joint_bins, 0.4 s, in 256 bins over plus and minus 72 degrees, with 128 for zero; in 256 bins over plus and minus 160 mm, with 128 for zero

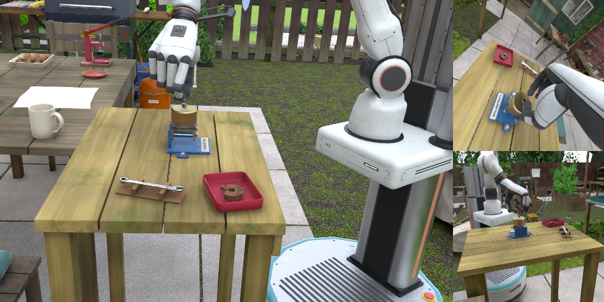R joints 32 20 93 20 76 -117, 606 -177 129, 0 1 -100, 69 72 1, 5, tips 24 48 155, 25 86 157, 9 62 106, -14 57 94, -30 55 85. Torso joints 454. Base. Camera 1139 784 477, -53 -75 -40, -83 55 6

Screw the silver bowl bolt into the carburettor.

128 129 127 127 129 126 9 128 128 128 128 128 128 128 128 128 128 128 128 128 128 128 128 128 128 128
